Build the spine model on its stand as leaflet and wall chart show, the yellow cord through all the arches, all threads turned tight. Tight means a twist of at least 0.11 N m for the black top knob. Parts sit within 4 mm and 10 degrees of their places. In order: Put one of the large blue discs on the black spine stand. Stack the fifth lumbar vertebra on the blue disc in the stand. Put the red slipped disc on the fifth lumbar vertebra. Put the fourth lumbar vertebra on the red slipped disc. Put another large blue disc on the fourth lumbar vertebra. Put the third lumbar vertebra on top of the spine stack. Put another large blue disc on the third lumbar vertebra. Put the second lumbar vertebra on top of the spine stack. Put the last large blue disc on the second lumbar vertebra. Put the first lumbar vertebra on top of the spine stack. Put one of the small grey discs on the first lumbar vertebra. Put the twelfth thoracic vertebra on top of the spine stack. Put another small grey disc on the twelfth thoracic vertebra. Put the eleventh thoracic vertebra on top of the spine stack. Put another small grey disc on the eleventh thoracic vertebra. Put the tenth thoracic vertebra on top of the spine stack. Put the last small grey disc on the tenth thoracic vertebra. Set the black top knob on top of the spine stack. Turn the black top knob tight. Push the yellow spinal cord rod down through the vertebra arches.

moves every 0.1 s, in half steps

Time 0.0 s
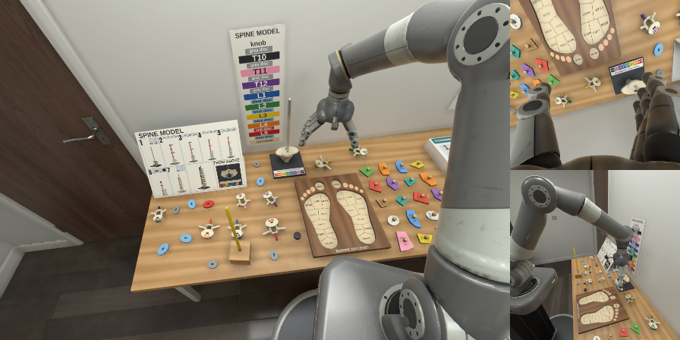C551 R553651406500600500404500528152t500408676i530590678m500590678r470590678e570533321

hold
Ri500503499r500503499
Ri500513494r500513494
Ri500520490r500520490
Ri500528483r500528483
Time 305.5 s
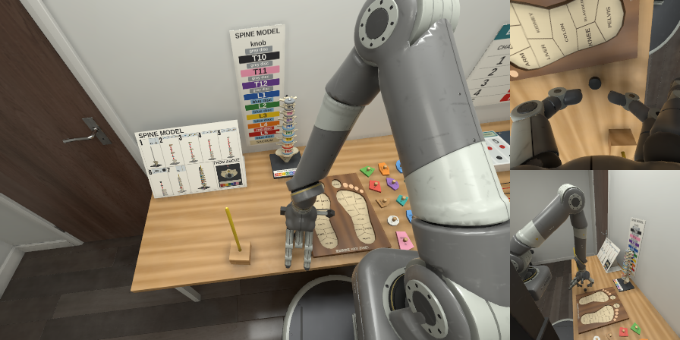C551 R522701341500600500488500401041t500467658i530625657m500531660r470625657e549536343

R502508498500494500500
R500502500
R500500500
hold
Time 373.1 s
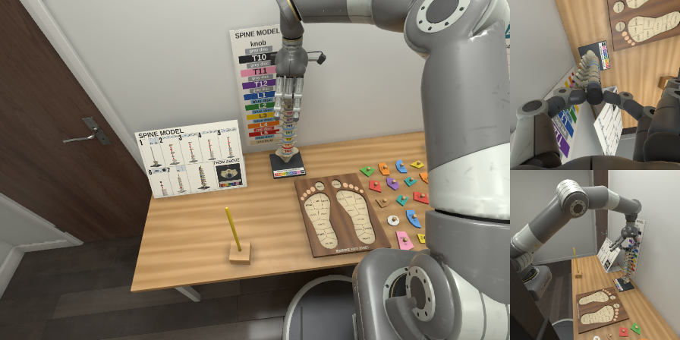C551 R520622431500600500481500402025t500474658i530622659m500522661r470625657e568538346

R500500500500504500500t500499499i500502498m500499499
R500500500500512500500t500503498i500500499m500492496r500498501
R500500500500524500500t500507496i500497503m500484492r500495505
R500500500500532500500t500510495i500494505m500480490r500493506
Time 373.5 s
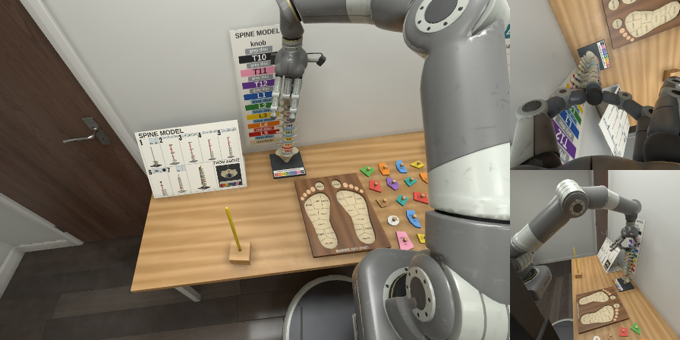C551 R520622431500600500468500405022t500475657i530619662m500520660r470621660e568538346

R500500500500536500500t500510495i500493505m500482491r500492506
R500498502500536500500t500511495i500492506m500481491r500492506
R500498502500536500500i500493505r500492506
R500498502500536500500i500492505r500492505
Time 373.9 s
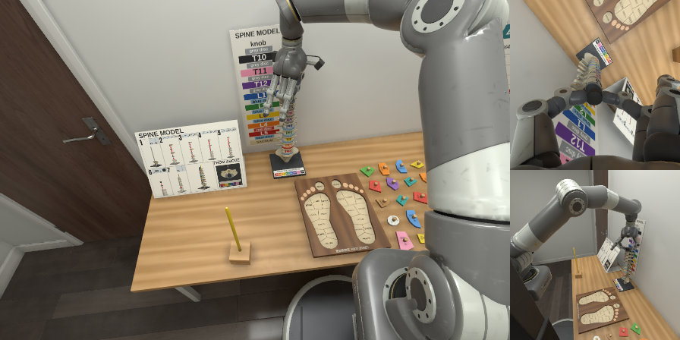C551 R520622431500600500444500417021t500476657i530610669m500520660r470612667e566537345

R500500502500536500500i500495503r500492505
R500500502502536500500i500496503r500492505e502500500
R500500502502536500500i500495502r500492505
R500500502500536500500i500497502r500493504
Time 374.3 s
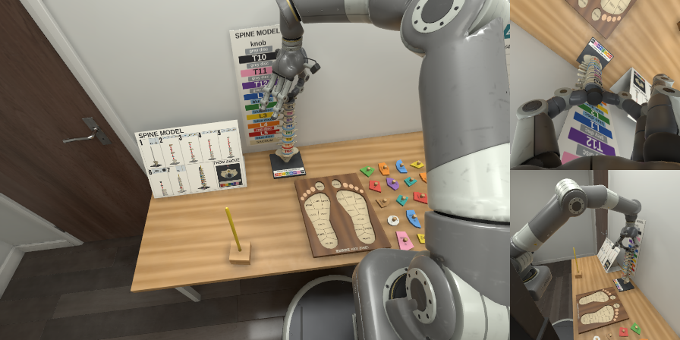C551 R520622431500600500423500436021t500476657i530603673m500520660r470602674e566537345

R500500502500536500500i500502499r500496502
R500500502500536500500
R500500502500536500500r500499500
R500500502500536500500
